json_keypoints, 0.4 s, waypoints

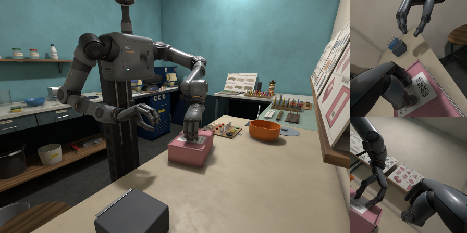R 470 -241 987, 80 21 -56, 55 13 83, 26, tips 16 25 123, 25 68 124, 6 68 124, -14 68 121. L 551 -96 911, 5 1 -100, -27 96 0, 31, tips 17 -22 124, 26 -70 125, 6 -70 124, -15 -71 121. Base. Camera 902 -670 1204, -58 76 -30, 80 61 -1
{"right": {"points": [374.7, -266.8, 1054.4, 457.8, -244.2, 967.7, 483.1, -238.0, 1005.9], "thumb": [16.4, 25.2, 123.4], "index": [25.4, 68.1, 124.4], "middle": [5.6, 67.8, 124.4], "ring": [-14.5, 68.0, 121.0]}, "left": {"points": [544.7, -97.8, 1030.5, 543.9, -71.5, 910.6, 557.9, -120.8, 910.7], "thumb": [16.6, -22.4, 124.0], "index": [25.6, -69.9, 124.9], "middle": [5.6, -70.4, 124.5], "ring": [-14.7, -70.5, 121.0]}, "base": [0.0, 0.0, 0.000]}

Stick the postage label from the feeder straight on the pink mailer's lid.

{"right": {"points": [374.8, -267.1, 1054.1, 457.9, -244.4, 967.4, 483.1, -238.2, 1005.5], "thumb": [16.3, 25.5, 123.4], "index": [25.0, 67.3, 124.5], "middle": [5.6, 67.5, 123.7], "ring": [-14.0, 67.9, 121.1]}, "left": {"points": [544.8, -98.2, 1040.5, 543.9, -71.8, 920.7, 557.8, -120.6, 920.6], "thumb": [17.3, -22.6, 123.0], "index": [25.8, -70.6, 125.1], "ring": [-15.0, -70.5, 121.1]}}
